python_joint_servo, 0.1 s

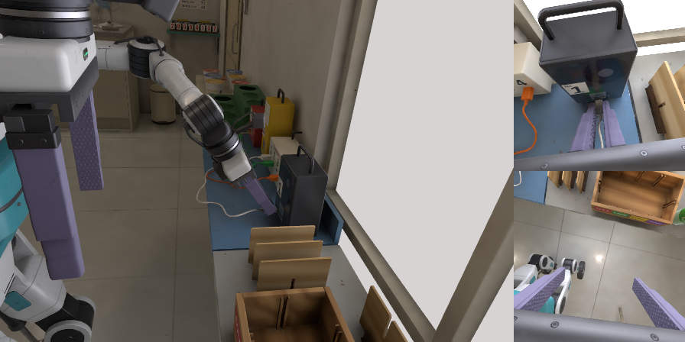R joints 152 76 -114 118 -59 115 -135, 301 -360 278, 0 0 -100, 0 -100 0, 128. L joints 89 3 -99 78 -123 72 80, 606 -48 56, 57 -3 -82, -4 -100 0, 13. Torso joints 348. Base. Camera 378 -673 488, 26 85 -46, 96 -25 8
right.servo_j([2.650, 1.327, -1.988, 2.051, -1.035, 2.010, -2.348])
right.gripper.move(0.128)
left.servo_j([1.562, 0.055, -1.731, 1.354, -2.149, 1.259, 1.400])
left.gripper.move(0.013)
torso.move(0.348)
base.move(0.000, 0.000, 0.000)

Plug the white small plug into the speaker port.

left.servo_j([1.560, 0.051, -1.730, 1.333, -2.147, 1.250, 1.385])
left.gripper.move(0.000)
